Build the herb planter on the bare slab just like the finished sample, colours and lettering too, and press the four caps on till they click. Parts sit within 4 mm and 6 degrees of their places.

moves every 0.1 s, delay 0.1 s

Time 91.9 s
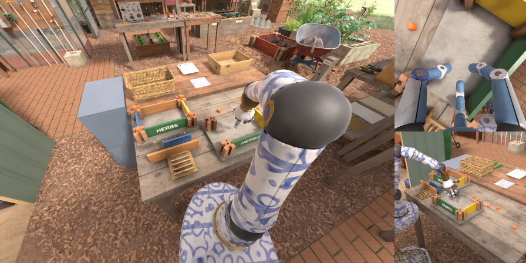C550 R557634371509594532544525414038t500473647i523514646m477513647e539537281

R452501478501484497500
R452500478500484496500
R452500478499484496500
R452500478498485497500
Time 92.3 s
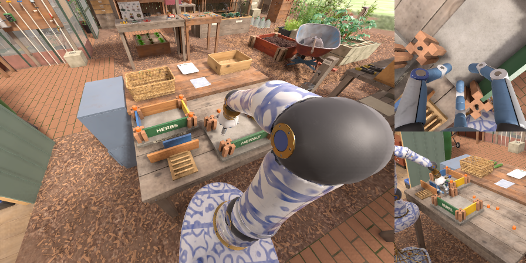C550 R536634362506593536565524428038t500473647i523514646m477513647e537535269

R451500478498485497500
R452500478499484497500
R452500479500484498500
R452501478500484499500
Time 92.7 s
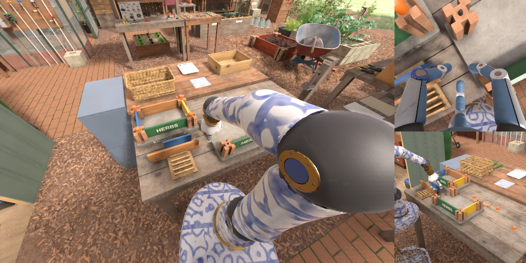C550 R515634352502593536581519444038t500473647i523514646m477513647e536534263

R452501478500484499500
R452500478500484499500
R452500479500484500500
R453500479501484501500
